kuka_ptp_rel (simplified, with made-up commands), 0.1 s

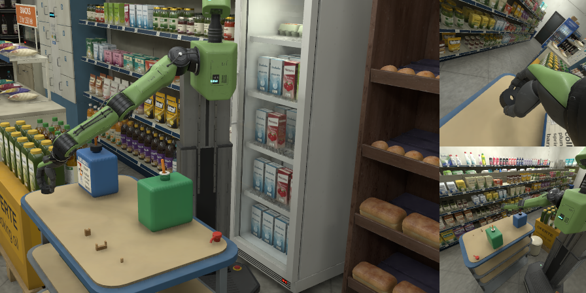R joints 36 51 22 -83 105, 298 -725 80, -5 -4 -100, -82 -57 6, 40, tips 15 19 124, 24 73 125, 6 73 125, -10 42 56. Torso joints 846. Base. Camera 2187 -602 801, -92 27 -29, 28 96 2

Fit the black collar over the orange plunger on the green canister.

PTP_REL {A1 -0.91, A2 -0.27, A3 2.14, A4 -1.03, A5 -0.69}
GRIP(25.1)
